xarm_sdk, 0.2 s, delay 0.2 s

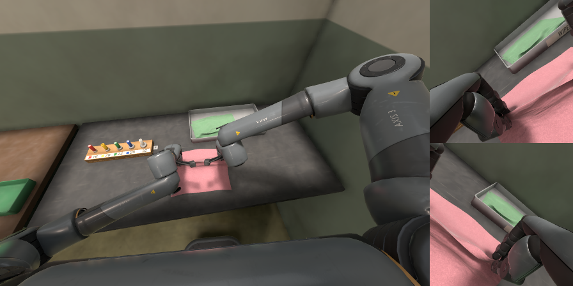R 494 -62 861, 7 0 -100, 99 8 7, 0, tips 17 30 123, 23 46 124, 6 46 124, -13 47 121. L 480 127 861, 6 0 -100, -100 -7 -6, 0, tips 17 -31 123, 23 -47 124, 6 -47 125, -13 -48 121. Base. Camera 125 -6 1445, 60 -5 -80, -8 -100 0
right.set_servo_cartesian([494.3, -61.9, 861.4, 176.0, 0.1, 94.4])
right.set_gripper_position(0)
right.move_thumb(17.2, 30.5, 122.8)
right.move_index(23.4, 46.3, 123.5)
right.move_middle(5.6, 45.5, 123.9)
right.move_ring(-12.6, 47.5, 121.3)
left.set_servo_cartesian([479.7, 127.4, 860.8, -176.4, -0.1, -86.2])
left.set_gripper_position(0)
left.move_thumb(17.0, -30.8, 123.1)
left.move_index(23.4, -46.5, 123.6)
left.move_middle(5.6, -46.8, 124.7)
left.move_ring(-12.6, -47.7, 121.2)
base.move(0.0, 0.0, 0.0)

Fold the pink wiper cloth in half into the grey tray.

right.set_servo_cartesian([512.2, -61.8, 932.0, 173.6, 0.0, 94.4])
right.move_thumb(18.2, 43.0, 119.3)
right.move_index(22.4, 39.6, 120.6)
right.move_middle(5.6, 42.4, 122.6)
right.move_ring(-12.7, 48.2, 121.2)
left.set_servo_cartesian([497.1, 128.6, 931.0, -174.2, 0.1, -86.2])
left.move_thumb(18.0, -42.6, 119.9)
left.move_index(22.4, -39.3, 120.4)
left.move_middle(5.6, -43.0, 122.1)
left.move_ring(-13.2, -48.3, 121.2)
